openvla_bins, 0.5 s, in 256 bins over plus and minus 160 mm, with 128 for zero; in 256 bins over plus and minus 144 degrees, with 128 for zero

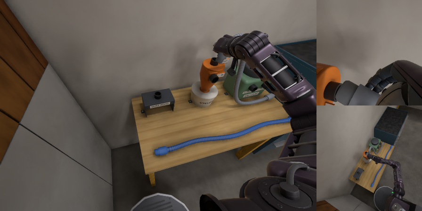R 282 -225 567, 53 -6 85, -70 -59 40, 33, tips 13 19 104, 18 64 105, 4 64 105, -11 62 102, -23 60 92. Base. Head -15 50. Camera 677, 0 -64 -77

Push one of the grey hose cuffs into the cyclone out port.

137 94 171 134 133 118 56 128 128 128 128 128 128 128 128 128 128 128 128 128 128 128 128 128 128 128 128
